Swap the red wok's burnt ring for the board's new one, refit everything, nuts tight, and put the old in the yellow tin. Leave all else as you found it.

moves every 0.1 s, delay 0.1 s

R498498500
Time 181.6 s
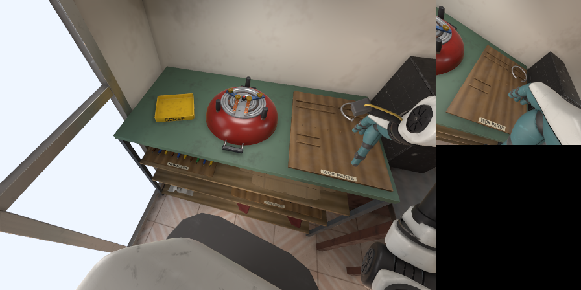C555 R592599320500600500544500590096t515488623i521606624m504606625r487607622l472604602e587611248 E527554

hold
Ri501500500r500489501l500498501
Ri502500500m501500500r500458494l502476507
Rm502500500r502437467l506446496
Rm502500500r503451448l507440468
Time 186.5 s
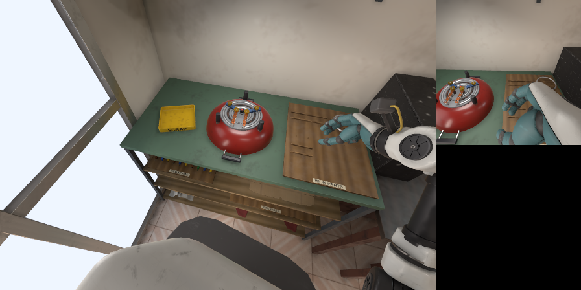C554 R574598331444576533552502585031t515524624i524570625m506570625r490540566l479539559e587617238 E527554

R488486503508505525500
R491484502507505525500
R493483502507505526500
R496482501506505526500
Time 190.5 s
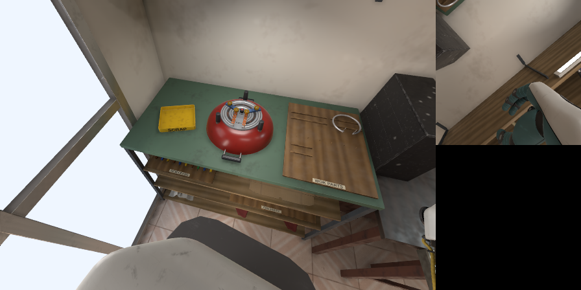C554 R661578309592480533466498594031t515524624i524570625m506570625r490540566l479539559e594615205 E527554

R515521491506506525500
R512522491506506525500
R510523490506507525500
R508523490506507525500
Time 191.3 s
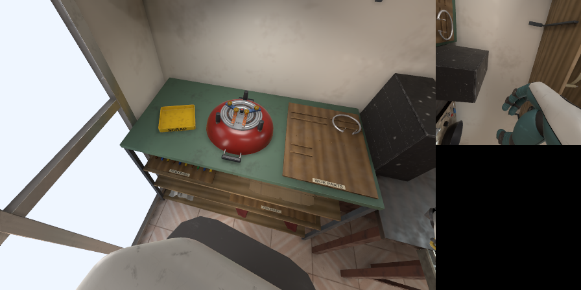C554 R670602300587547516500467594031t515524624i524570625m506570625r490540566l479539559e596612202 E527554

R498523491505509525500
R496522492504509525500
R493522492504509525500
R490520492504510524500
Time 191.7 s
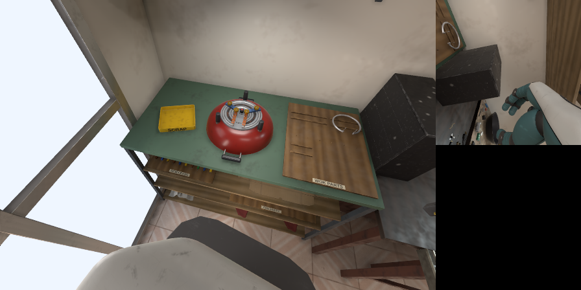C554 R668613296566574511524465591031t515524624i524570625m506570625r490540566l479539559e598610201 E527554

R489520492503510524500
R487518493502510524500
R485517492501511525500
R482515492501512525500
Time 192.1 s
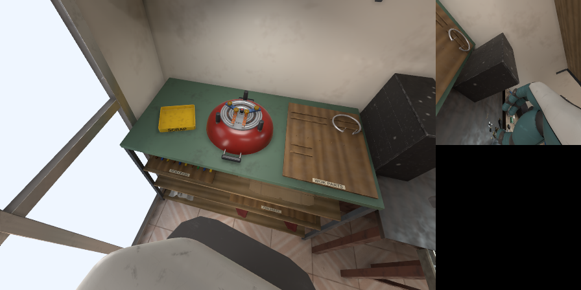C554 R662622293539592505548475584031t515524624i524570625m506570625r490540566l479539559e600609201 E527554

R481514493500511524500
R481511494500510521500
R483508494499509518500
R485505495499507514500
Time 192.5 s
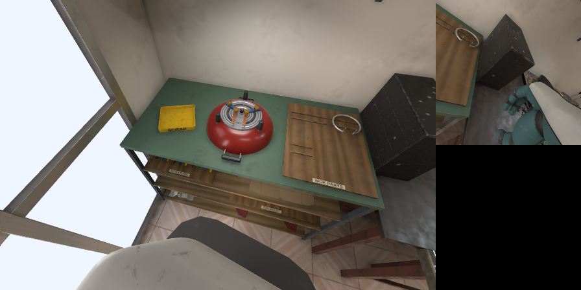C554 R654627289510599502565492576031t515524624i524570625m506570625r490540566l479539559e602607201 E527554

R488503496499505511500
R493501498499503506500
hold
hold
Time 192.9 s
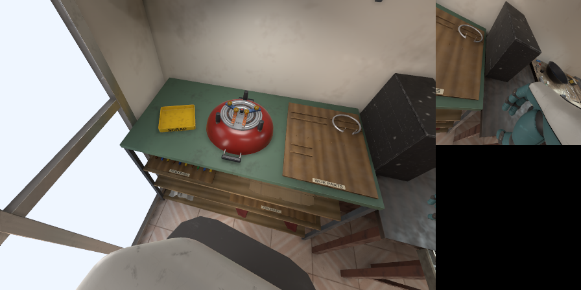C554 R651629288500600500569500572031t515524624i524570625m506570625r490540566l479539559e603606201 E527554

hold
hold
hold
R499499501
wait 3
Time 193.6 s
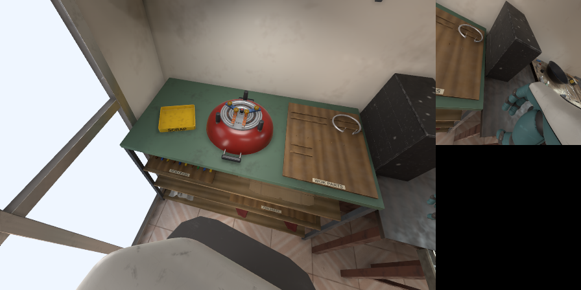C554 R651629288500600500569500573031t515524624i524570625m506570625r490540566l479539559e602606201 E527554

B501501503
B503502510
B506504521
B510507533
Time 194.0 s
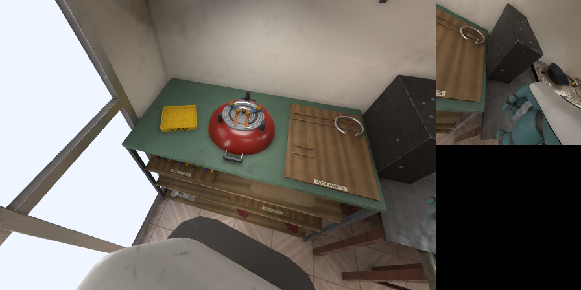C554 R651629289500600500569500573031t515524624i524570625m506570625r490540566l479539559e602606202 E527554

B514510544
B516512553
B518514561
B520516567
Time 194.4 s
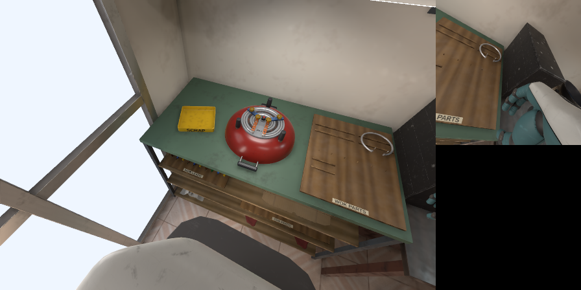C554 R651629289500600500569500573031t515524624i524570625m506570625r490540566l479539559e602607201 E527554

B522517572
B522518576
B522518577
B523518578
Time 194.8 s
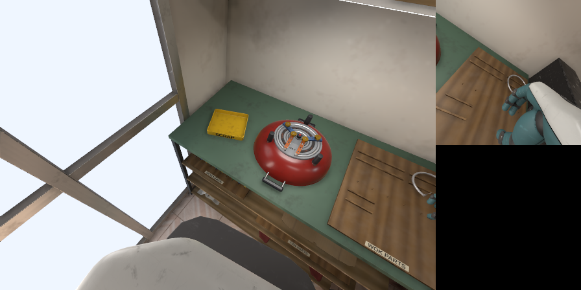C554 R651629288500600500569500573031t515524624i524570625m506570625r490540566l479539559e602606201 E527554

B523518577
B521517573
B520516568
B518514562
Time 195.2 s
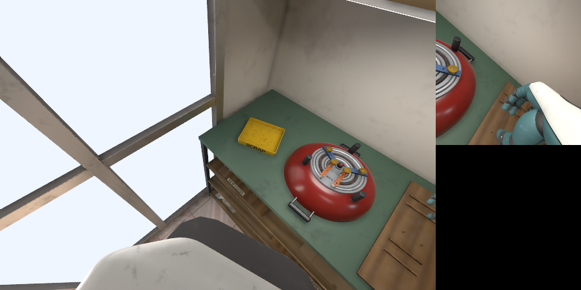C554 R651629288500600500569500573031t515524624i524570625m506570625r490540566l479539559e602606201 E527554

B516512554
B513510544
B510508534
B507505523
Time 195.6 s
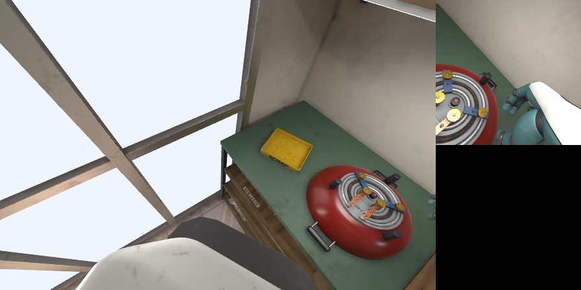C554 R651629288500600500569500573031t515524624i524570625m506570625r490540566l479539559e602606200 E527554

B504502512
hold
hold
hold
